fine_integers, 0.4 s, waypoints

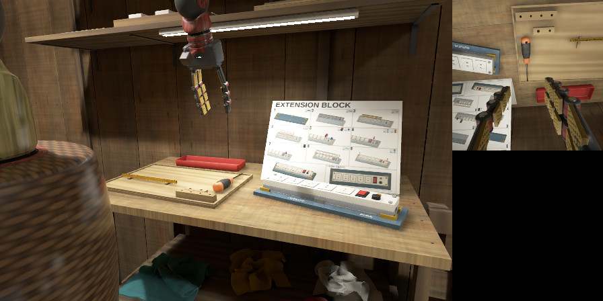R 605 69 1070, 37 10 -93, -26 96 0, 60. Base. Camera -48 -530 1130, 74 64 -21, 65 -76 -2
60495,6930,106974,-3663,27303,670,5953,0,0,0

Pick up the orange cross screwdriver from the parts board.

60520,6869,96473,-3662,27310,668,5956,1,-6,0
